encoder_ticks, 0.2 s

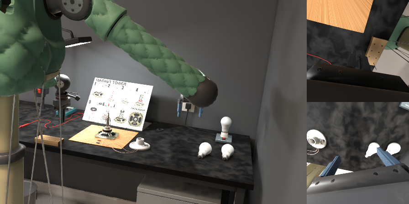R joints 12 57 -17 95 57 -90 -15, 672 -610 201, 0 0 -100, 47 -88 0, 110. L joints 39 37 -79 113 45 -86 -17, 538 63 104, 1 -1 -100, -100 1 -1, 13. Torso joints 931. Base. Camera -1024 -777 659, 95 21 -23, 23 -97 8
2188,2696,1855,3126,2702,1023,1880,110,2493,2466,1154,3336,2558,1074,1855,13,931,0,0,2048

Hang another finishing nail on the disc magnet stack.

2189,2696,1854,3124,2701,1023,1879,110,2466,2524,1147,3385,2543,1086,1860,13,931,0,0,2048
